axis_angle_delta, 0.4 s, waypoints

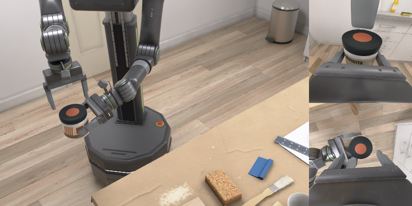R 638 39 215, 0 0 -100, 62 -78 0, 100. L 639 40 113, 68 -69 -24, -71 -71 0, 89. Camera 1444 498 860, -78 -17 -61, -18 98 -5

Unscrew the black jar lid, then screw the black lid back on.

right position: 0.3 0.1 -5.1; rotation: 0.98 -0.16 -0.08 0.1
left position: 0.0 0.0 0.1; rotation: -0.63 -0.78 0.00 0.2; gripper: 7.9
